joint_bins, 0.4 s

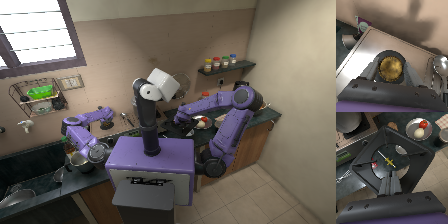R joints 160 28 38 133 86 46 64, 451 -97 307, 53 12 -84, 22 -97 0, 5. L joints 108 61 50 78 46 61 61, 640 550 170, 46 45 -77, 70 -71 0, 67. Torso joints 818. Base. Camera -392 -135 974, 83 12 -55, 11 -99 -5

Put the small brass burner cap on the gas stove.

128 128 128 128 128 128 128 0 120 125 128 123 128 120 135 155 128 128 128 128
